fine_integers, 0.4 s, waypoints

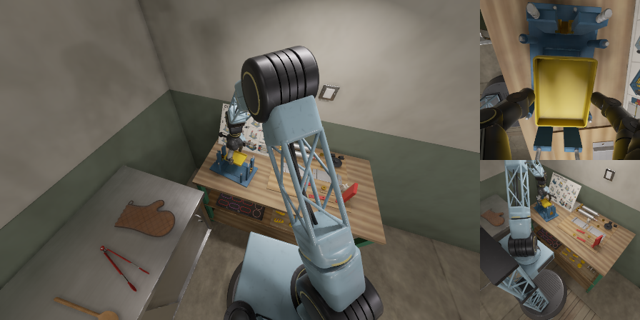R 605 444 1021, 0 0 -100, 98 -21 0, 85, tips 0 -50 177, 30 125 157, 0 58 179, -30 125 157. Base. Head 17 52. Camera 13 248 1775, 59 17 -79, 29 -96 1
60512,44368,102121,-24411,-19757,-53,8518,0,-5043,17697,3034,12462,15685,0,5805,17909,-3034,12462,15685,0,0,0,2891,9011

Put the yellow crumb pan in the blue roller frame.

60520,44278,95322,-24415,-19725,-163,7036,0,-4364,17694,3034,12418,15751,0,4738,17906,-3034,12418,15751,0,1,0,2874,9012
